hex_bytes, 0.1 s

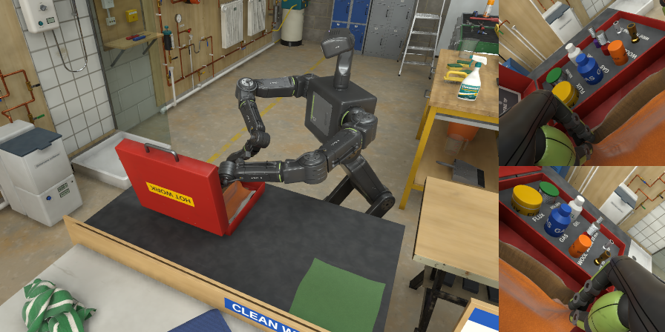R -56 910 1271, -1 100 -5, -94 0 35, 0, tips 13 35 125, 23 46 124, 8 50 126, -10 43 56, -22 42 51. L -139 907 1102, 5 100 6, 83 -1 -56, 0, tips 13 -37 123, 23 -48 125, 6 -51 123, -10 -43 56, -22 -42 51. Base. Camera 996, 0 56 83, 100 -1 0

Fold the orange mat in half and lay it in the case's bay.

7F681D834800800800FFF8008008008008008008008008008008008008008008007F87DA838800800800FFF800800800800800800800800800800800800800800800800800800
